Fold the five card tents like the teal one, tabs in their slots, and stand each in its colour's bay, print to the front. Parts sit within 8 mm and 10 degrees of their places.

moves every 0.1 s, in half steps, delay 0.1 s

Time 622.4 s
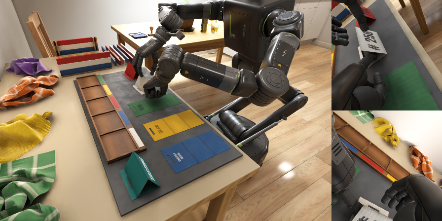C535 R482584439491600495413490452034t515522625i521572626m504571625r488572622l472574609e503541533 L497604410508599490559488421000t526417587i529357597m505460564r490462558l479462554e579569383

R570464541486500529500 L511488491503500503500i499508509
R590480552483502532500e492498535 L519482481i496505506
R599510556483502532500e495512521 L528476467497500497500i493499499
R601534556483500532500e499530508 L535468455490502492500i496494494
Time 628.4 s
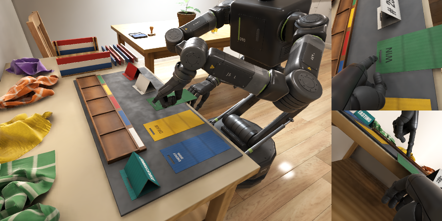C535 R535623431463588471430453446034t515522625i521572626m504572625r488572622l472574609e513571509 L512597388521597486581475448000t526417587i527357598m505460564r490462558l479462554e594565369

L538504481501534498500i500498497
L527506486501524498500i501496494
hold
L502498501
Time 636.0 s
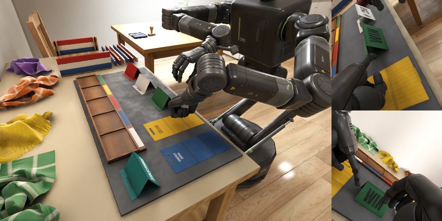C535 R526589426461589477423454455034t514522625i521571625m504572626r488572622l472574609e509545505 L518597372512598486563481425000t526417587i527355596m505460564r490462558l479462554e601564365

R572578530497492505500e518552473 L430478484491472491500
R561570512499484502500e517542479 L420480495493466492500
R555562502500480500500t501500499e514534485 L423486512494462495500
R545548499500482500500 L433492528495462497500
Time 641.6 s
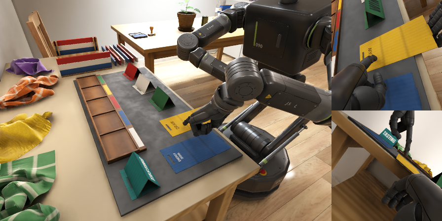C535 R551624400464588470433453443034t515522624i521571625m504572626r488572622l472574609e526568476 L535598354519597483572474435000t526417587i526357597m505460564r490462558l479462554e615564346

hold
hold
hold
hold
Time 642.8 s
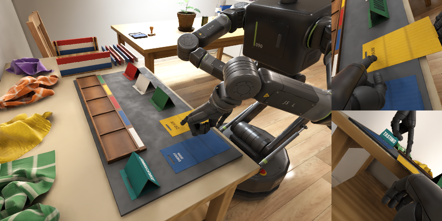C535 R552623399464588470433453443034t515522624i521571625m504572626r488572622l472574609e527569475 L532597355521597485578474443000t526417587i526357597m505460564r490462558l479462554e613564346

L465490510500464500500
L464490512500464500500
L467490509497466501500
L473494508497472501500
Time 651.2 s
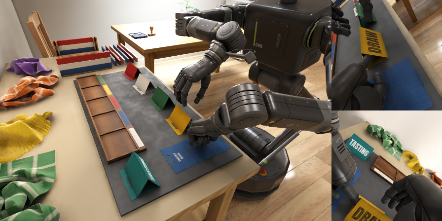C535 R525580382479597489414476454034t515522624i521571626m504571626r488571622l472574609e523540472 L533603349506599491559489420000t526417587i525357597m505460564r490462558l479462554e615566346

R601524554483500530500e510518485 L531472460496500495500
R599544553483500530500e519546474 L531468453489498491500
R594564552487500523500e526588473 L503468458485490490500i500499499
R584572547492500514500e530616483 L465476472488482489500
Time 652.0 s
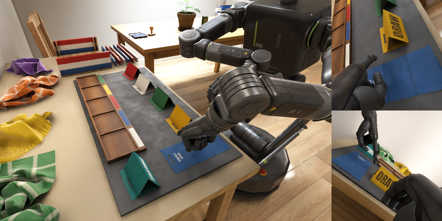C535 R553598397461588474426453451034t515522624i521571626m504571626r488571622l472574609e528565471 L524595338519597484573476436000t526417587i527356597m505460564r490462558l479462554e603556350

R527540517500476500500 L454496529497464498500
R520530513500484500500 L457498536498462499500
R511514509500490500500 L461502538499464502500
L463502539499466502500
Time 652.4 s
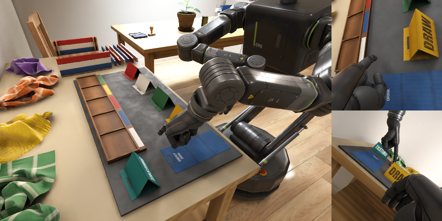C535 R557605399464588470433453443034t515522624i521571626m504571626r488571622l472574609e527569475 L516595344523597488586474456000t526417587i527356597m505460564r490462558l479462554e598555353

L470500529499472502500
L478498522500480500500
hold
L499498506
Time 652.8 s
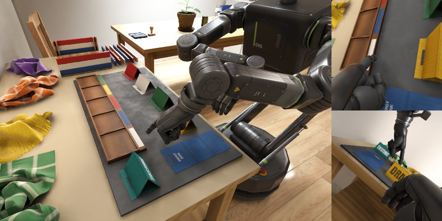C535 R557604399464588469433453442034t515522624i521571626m504571626r488571622l472574609e527569475 L511595348525597492591474469000t526417587i527356597m505460564r490462558l479462554e595556355

hold
hold
L501498503
B500501500
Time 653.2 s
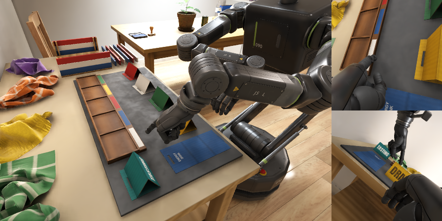C535 R557604399464588469433453442034t515522624i521571626m504571626r488571622l472574609e527569475 L511595348525597492591474469000t526417587i527356597m505460564r490462558l479462554e595556355

B500509500
B500523501
B500539501
R506500494 B500549501
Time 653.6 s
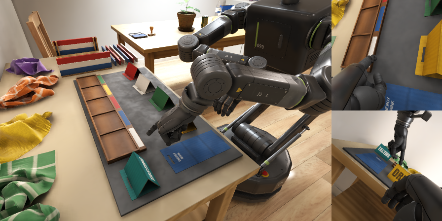C535 R560604393465588469433453442034t515522624i521571626m504571626r488571622l472574609e531569468 L515595342525596491591474469000t526417587i527356597m505460564r490462558l479462554e599556349

B501553501
B501548501
B500537501
B500520500
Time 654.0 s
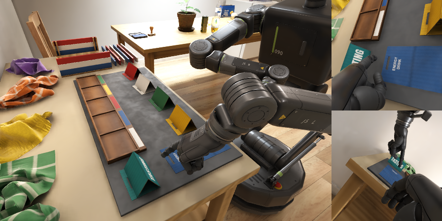C535 R571605374464588470434453442034t515522624i521571626m504571626r488571622l472574609e540569450 L525596323524597492592474469000t526417587i527356597m505460564r490462558l479462554e609556331

hold
hold
hold
hold
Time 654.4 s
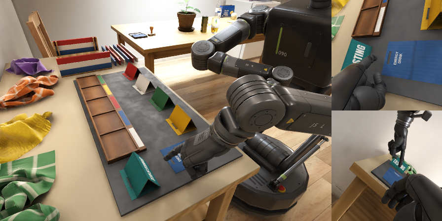C535 R570605374464588469433453442034t515522624i521571626m504571626r488571622l472574609e540569450 L525595323525597491591474469000t526417587i527356597m505460564r490462558l479462554e609556330

hold
hold
hold
hold
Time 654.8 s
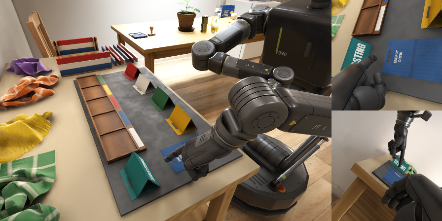C535 R571605374464588469434453442034t515522624i521571626m504571626r488571622l472574609e541569449 L525595322525597492592474469000t526417587i527356597m505460564r490462558l479462554e610556330

R497522505 L491514509
R493546505 L484530512
R489570503e504530518 L485538515
R488574498e506528515 L491528511
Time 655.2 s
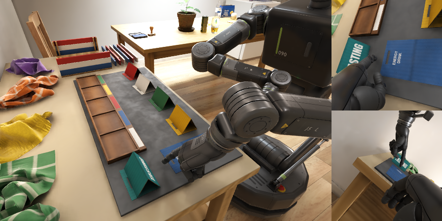C535 R570612374464588469433453442034t515522624i521571626m504571626r488571622l472574609e541572451 L523600324525597492591474469000t526417587i527356597m505460564r490462558l479462554e607557332

R489566496e506524510 L502514508
R489550496e504518509 L511504509
R489528496 L524502514i501501501
R492514498 L534500521i502503503
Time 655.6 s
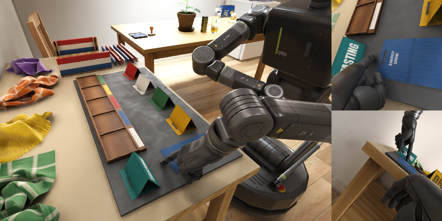C535 R567623373464588469434453442034t515522624i521571626m504571626r488571622l472574609e542576453 L524602325524597492592475469000t526417587i525355595m505460564r490462558l479462554e610560331

L542500523i504503503
L542500523i505505504
L542500523i505506506
L541500525i504507507
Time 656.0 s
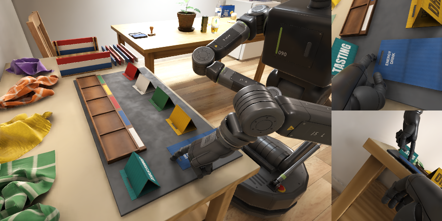C535 R567624372464588469434453442034t515522624i521571626m504571626r488571622l472574609e542576453 L533602330523597492592475470000t526417587i529357596m505460564r490462558l479462554e617563326

L542500523499500497500i502506507
L542500523i499505507
L542502523i497505507
L538500521499504497500i496504505
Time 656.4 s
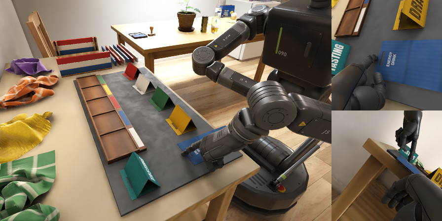C535 R567624372464588469434453442034t515522624i521571626m504571626r488571622l472574609e542576453 L540601334523597492592476470000t526417587i525357598m505460564r490462558l479462554e624566323

L522488506499514497500i497504504
L505476487500526496500i501496495
L504472477500530496500i505495494
L513478480499528497500i505495494
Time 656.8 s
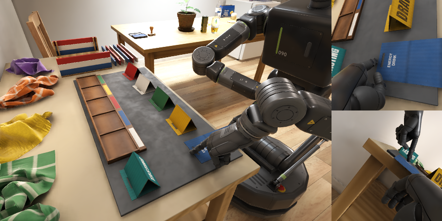C535 R567624372464588469433453442034t515522624i521571626m504571626r488571622l472574609e542576453 L542598332523597489586474456000t526417587i527355596m505460564r490462558l479462554e625564322

L527484485498524499500i502497496
L531488485498524499500i499500500
L535496483500530500500i499501501
L536504481500534500500
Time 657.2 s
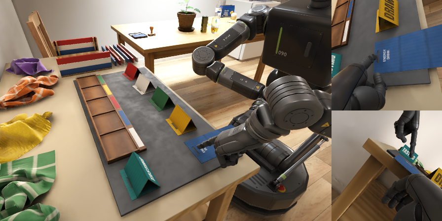C535 R567623372464588469434453442034t515522624i521571626m504571626r488571622l472574609e542576453 L548597328520597484577474441000t526417587i527355596m505460564r490462558l479462554e628563321

L527506485500524500500i500502502
hold
L503498502500502500500
hold
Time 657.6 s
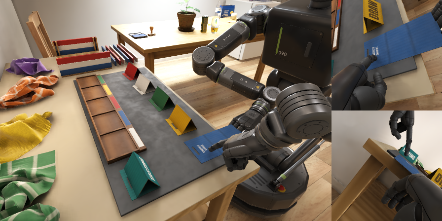C535 R567624372464588469434453442034t515522624i521571626m504571626r488571622l472574609e542576453 L550598326519597483572474435000t526417587i527357597m505460564r490462558l479462554e630564320

hold
R505498496 L491502491500514500500
R506498490 L484506480500528500500
R504496489 L479512479500534500500
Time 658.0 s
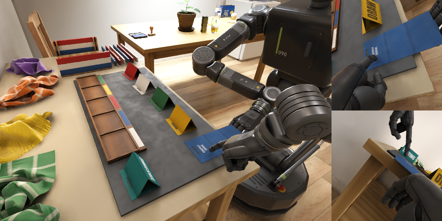C535 R568624371464588469434453442034t515522624i521571626m504571626r488571622l472574609e543576452 L549599324517597481566475429000t526417587i527357597m505460564r490462558l479462554e628563321

R498496495 L484516488498526499500
R495494497 L490520494498516499500
R492492498 L498520495e497500501
R492480498 L506522494i499501501
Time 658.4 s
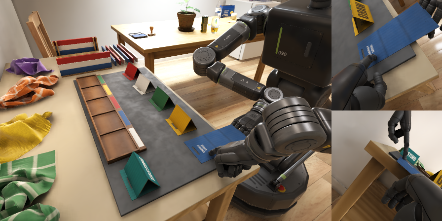C535 R567623370464588469434453442034t515522624i521571626m504571626r488571622l472574609e543576452 L546602322515597480556475421000t526417587i527355595m505460564r490462558l479462554e624563322

R494466499e489480499 L509524491i499503503
R494446499e488470498 L508522493i498506508
R492434498e486464497 Li498511513
R487422495500504500500m501500499e486462492 Li498512514
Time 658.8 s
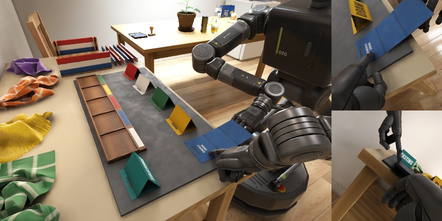C535 R565612369464588469433453442034t515522624i521571626m504571626r488571622l472574609e541571451 L547603321513598482557478421000t526417587i527352590m505460564r490462558l479462554e626563322

R477412487500508500500e488458489 Li498512515
R465412480500510500500e488456489 Li499513514
R456414473500510500500e489454491 Li499513514
R442426468500510500500m499500500e487456495 Li499512513
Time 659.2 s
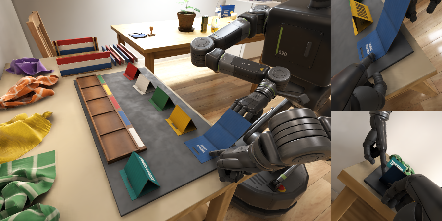C535 R558596365463588472430453446034t515522624i521571626m505571625r488571622l472574609e538563449 L547603321512598483557479420000t526417587i527353592m505460564r490462558l479462554e626563322

R434434463500510500500m499500501e490460497 Li499513514
R424450460500510500500m498501501e492466498 Li499513514
R421460456497510501500m499501502e495472497
R421472456497510501500e498480495
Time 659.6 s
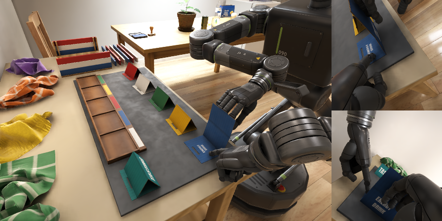C535 R545588358461588474427453451035t515522624i521571626m503571626r488571622l472574609e537556449 L547603321512598483557479420000t526417587i527353593m505460564r490462558l479462554e626563322

R428482460499508502500e503486490 Li498513514
R439494466500508500500m502500499e505492487
R449504472500510500500m503500497
R462512479504510493500 Li497513514
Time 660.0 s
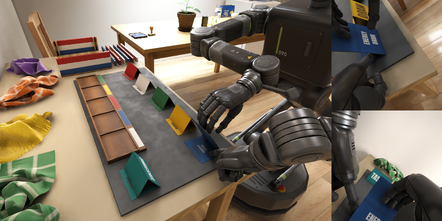C535 R533587351460589477424453455034t515522624i521571626m505571625r488571622l472574609e538554446 L547603321512598483557479420000t526417587i527353592m505460564r490462558l479462554e626563321

R472516484507510488500i500500499m501500498
R483518490510506478500i499502499m499500500 Li498513514
R489520496512502475500i499503499m498500501
R491518500514500471500i499505500 Li499513514
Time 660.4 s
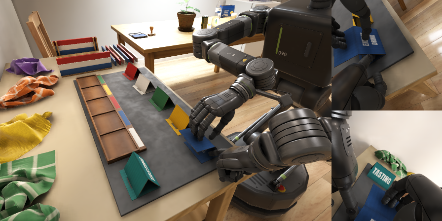C535 R529590349470594484417466456034t515522624i521571625m505571624r488571622l472574609e540555443 L547603321512598483557479420000t526417587i527353592m505460564r490462558l479462554e626563321

R494516499517500470500i500503501m499500502e504482489
R496510500518500469500i501500501m499500502e503466486
R499506502519500467500t499501501i501498501m500500503e503458486 Li499513514
R506502506514500471500i500497500 Li500513514
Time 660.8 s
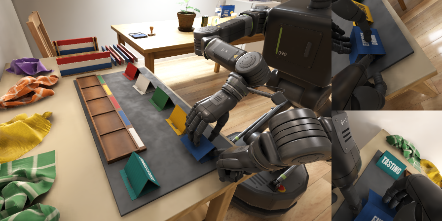C535 R529593349493600497412493453035t515522624i521573626m504572627r488571622l472574609e540550441 L547603321512598483557479420000t526417587i527353592m505460564r490462558l479462554e626563321

R516496509509500480500i500498500m501498500e500478496
R524496514502500492500m501498497e496488503 Li499513514
R528500516499500502500m501499497
R516508509499500502500m501501497 Li498513514
